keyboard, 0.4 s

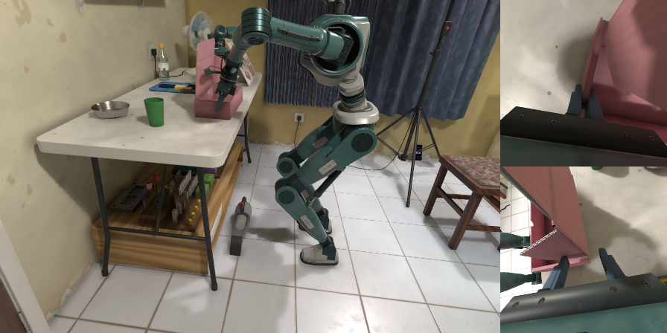R -170 267 1514, -10 79 -61, -99 -1 16, 56. L -120 364 1210, -31 95 6, 15 -1 99, 9. Base. Camera 1153, 2 47 88, 100 -4 0

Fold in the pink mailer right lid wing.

R> a14 f2 s32 k15 j2 L> x9
